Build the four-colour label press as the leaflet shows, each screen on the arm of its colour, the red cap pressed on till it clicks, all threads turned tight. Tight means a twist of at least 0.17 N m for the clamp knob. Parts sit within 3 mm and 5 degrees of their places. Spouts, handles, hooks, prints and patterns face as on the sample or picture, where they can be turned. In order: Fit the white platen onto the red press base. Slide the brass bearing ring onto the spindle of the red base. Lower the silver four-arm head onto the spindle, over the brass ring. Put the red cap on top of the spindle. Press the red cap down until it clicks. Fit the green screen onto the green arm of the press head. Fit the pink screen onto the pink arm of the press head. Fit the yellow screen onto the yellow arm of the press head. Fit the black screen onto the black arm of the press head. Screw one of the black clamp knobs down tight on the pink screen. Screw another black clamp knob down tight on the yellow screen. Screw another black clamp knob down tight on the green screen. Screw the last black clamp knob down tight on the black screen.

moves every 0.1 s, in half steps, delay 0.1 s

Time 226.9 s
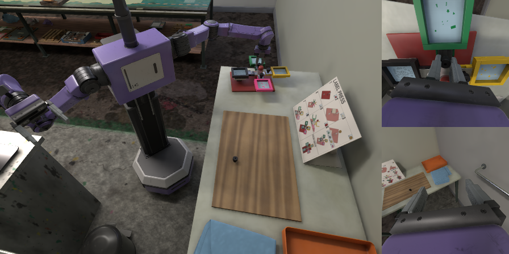C551 R387621352576536446443497418094e316673414 L604719564500600500593500464024e521655571

L500498500500636500500
L500498500500636500500
L500498500500636500500
L500498500500636500500
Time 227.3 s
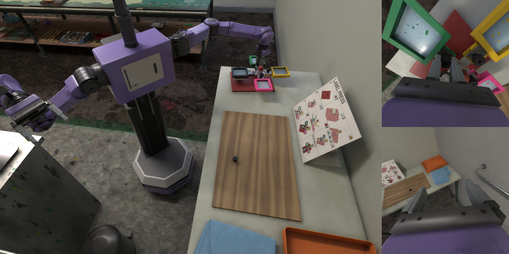C551 R387621352576536446443497418094e316673414 L604719564500600500537500407024e522652571

L500498500500638500500
L500498500498638499500
L498498499498636499500
L498498499500636500500
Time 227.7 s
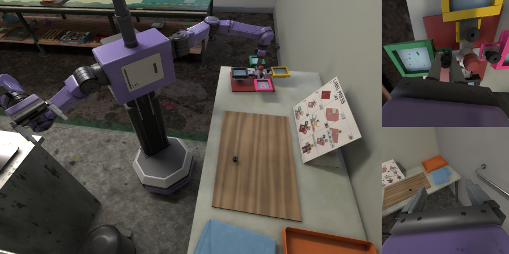C551 R387621352576536446443497418094e316673414 L604719564500600500456500410024e522650571

L498498499500636500500
L498498499500636500500
L500498500500636500500e503482499
L500498500500638500500
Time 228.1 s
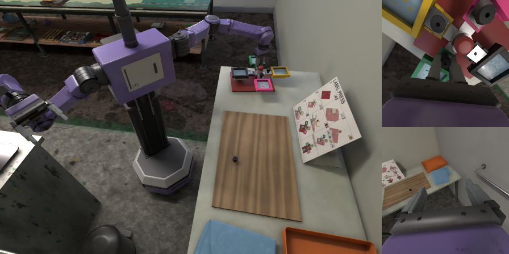C551 R387621352576536446443497418094e316673414 L604719564500600500404500471024e522648571

L500498500500638500500
L498498499500636500500
L498498499500636500500
L498498499500612500500
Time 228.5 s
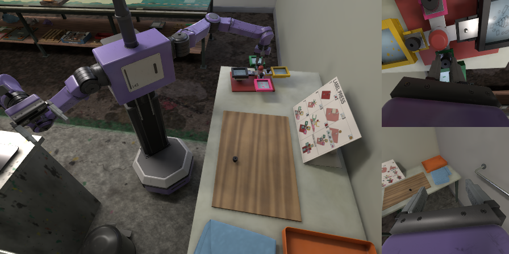C551 R387621352576536446443497418094e316673413 L604719564500600500414500551024e522646570

L500498500500568500500
hold
hold
hold
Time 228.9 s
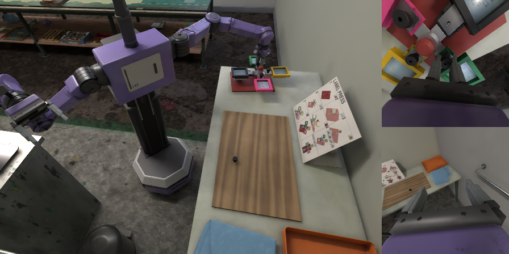C551 R387621352576536446443497418094e316673413 L604719564500600500441500581024e523645570

hold
hold
L498496499
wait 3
L498496499500500500510
L498496499500500500507
L500498500500492500500
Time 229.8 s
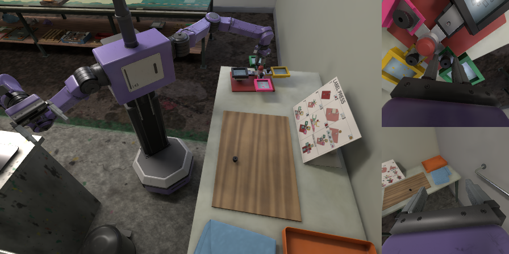C551 R387621352576536446443497418094e316673413 L604719564500600500441500581034e523645570

L500500500500454500500
L502500501500410500500
L500500500500378500500
L500500500500366500500
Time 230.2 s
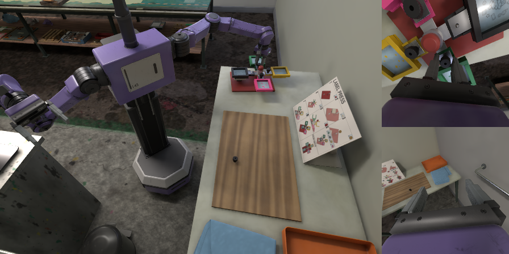C551 R387621352576536446443497418094e316673413 L604719564500600500418500557031e522645570

L499500502500364500500e497504501
L500498500500364500500
L500498500500364500500
L500500500500364500500
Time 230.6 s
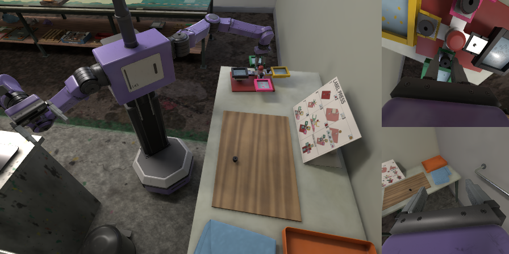C551 R387621352576536446443497418094e316673413 L604719564500600500402500479031e522647571

L500500500500364500500
L500500500500364500500
L500500500500364500500
L500500500500364500500
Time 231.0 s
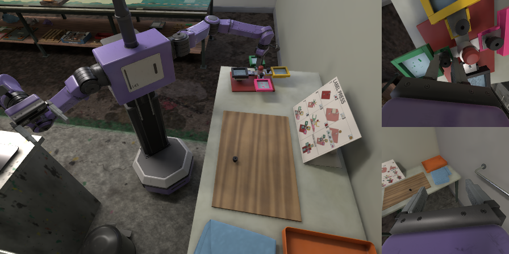C551 R387621352576536446443497418094e316673413 L604719564500600500449499414031e522649571

L500500500500364500500
L500498500500362500500
L498500499500362500500e497510501
L500500500502364501500
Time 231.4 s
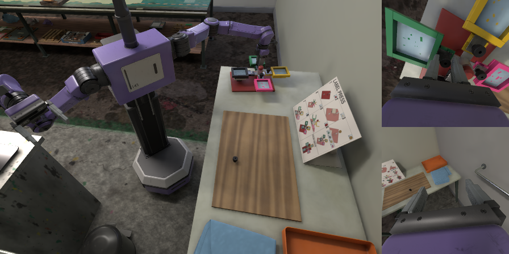C551 R387621352576536446443497418094e316673413 L604718564500600499530499404031e521652571

L498500499502364501500
L500500500500364500500
L500500500500364500500
L500500500500364500500
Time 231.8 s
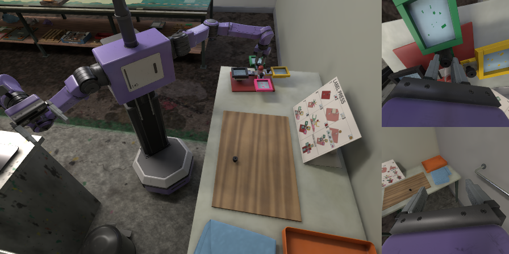C551 R387621352576536446443497418094e316673414 L604719564500600500590500457031e521654571

L500498500500364500500
L500498500500364500500
L500498500500364500500
L498500499500370500500
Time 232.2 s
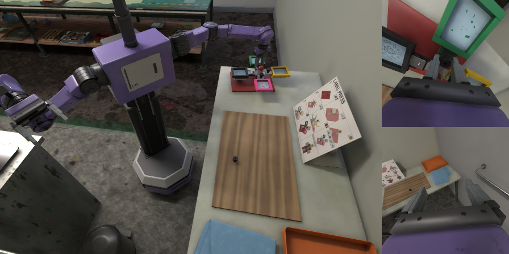C551 R387621352576536446443497418094e316673414 L604718564500600500593500537031e520657571

L500500500500408500500
L500500500
hold
L500500500500498500489
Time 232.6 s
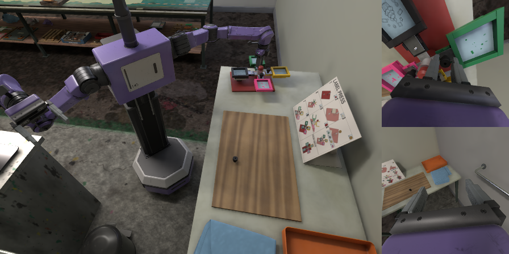C551 R387621352576536446443497418094e316673414 L604718564500600500563500578031e520660570

hold
hold
hold
L500500500500508500494e501490503
L500500500500546500500
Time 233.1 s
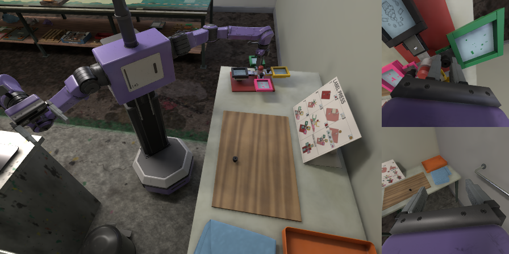C551 R387621352576536446443497418094e316673414 L604718564500600500563500578024e520660570

L500500500500592500500
L500500500500624500500
L500500500500634500500
L498500499502636501500
